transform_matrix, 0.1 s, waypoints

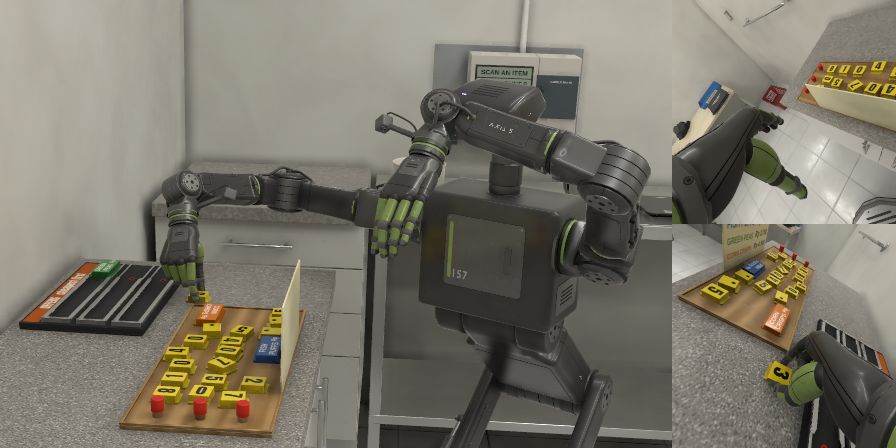R 356 -501 19, -11 19 -98, 88 48 0, 17, tips 16 25 124, 15 69 125, 7 45 62, -10 43 56, -22 42 51. L 426 -9 238, 0 0 -100, -100 0 0, 96, tips 15 12 123, 21 -106 124, 4 -106 125, -13 -107 122, -28 -104 102. Base. Camera 1713 714 671, -81 -53 -27, -55 83 3
right matrix: -0.468 0.877 -0.106 0.356 0.857 0.480 0.187 -0.501 0.215 -0.004 -0.977 0.019; gripper: 0.017; thumb: 0.016 0.025 0.124; index: 0.015 0.069 0.125; middle: 0.007 0.045 0.062; ring: -0.010 0.043 0.056; little: -0.022 0.042 0.051
left matrix: 0.001 -1.000 -0.002 0.426 -1.000 -0.001 0.002 -0.009 -0.002 0.002 -1.000 0.238; gripper: 0.096; thumb: 0.015 0.012 0.123; index: 0.021 -0.106 0.124; middle: 0.004 -0.106 0.125; ring: -0.013 -0.107 0.122; little: -0.028 -0.104 0.102
base: 0.000 0.000 0.000

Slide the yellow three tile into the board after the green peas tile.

right matrix: -0.463 0.880 -0.108 0.356 0.858 0.475 0.193 -0.501 0.221 -0.004 -0.975 0.019; gripper: 0.022; thumb: 0.016 0.021 0.124; index: 0.016 0.073 0.125; middle: 0.007 0.044 0.067; ring: -0.010 0.042 0.059; little: -0.022 0.041 0.053
left matrix: 0.000 -1.000 -0.001 0.427 -1.000 0.000 0.001 -0.009 -0.001 0.001 -1.000 0.238
base: 0.000 -0.001 0.000
